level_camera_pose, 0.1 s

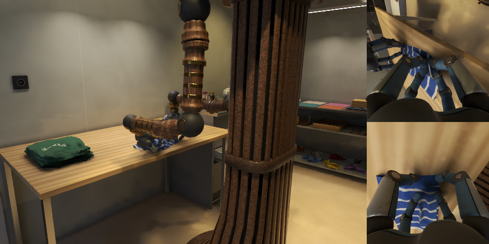R -61 495 1685, 0 100 0, 24 0 -97, 60, tips 0 -40 179, 40 0 179, 0 40 179, -39 0 179. L -162 485 1473, 38 67 63, 36 52 -77, 1, tips 0 13 175, 10 2 173, 0 -7 172, -10 4 174. Base. Camera 1319, 0 22 98, 100 0 0
R485624671500600500524500403060t500500500i500500500m500500500r500500500 L460621618538567563536552423001t500500500i500500500m500500500r500500500 B500500500

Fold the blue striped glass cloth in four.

R485620671500600500524500403060 L460621618538567563536552423000t500477483i469499475m500529476r533496473
